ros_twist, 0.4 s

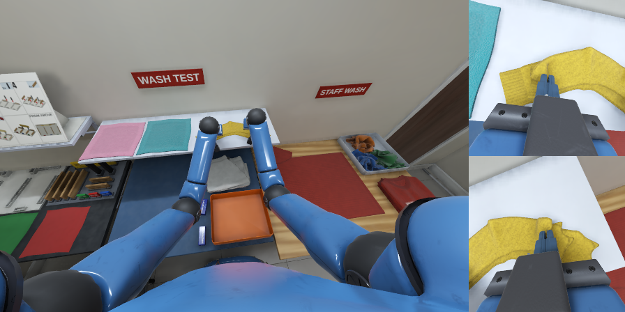R 733 -170 1189, 61 -10 -79, -15 -99 1, 3. L 714 37 1190, 64 -1 -76, -1 -100 0, 3. Base. Head -6 52. Camera 105 -8 1761, 61 -7 -79, -11 -99 0

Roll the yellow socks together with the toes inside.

right_twist: {linear: {x: -0.007, y: -0.010, z: 0.034}, angular: {x: 0.01, y: 0.01, z: -0.11}}
right_gripper: {position: 0.000}
left_twist: {linear: {x: 0.001, y: -0.007, z: 0.004}, angular: {x: 0.00, y: 0.00, z: 0.00}}
left_gripper: {position: 0.000}
cmd_vel: {linear: {x: 0.000, y: 0.000}, angular: {z: 0.000}}
head: {pan: 0.00, tilt: 0.00}
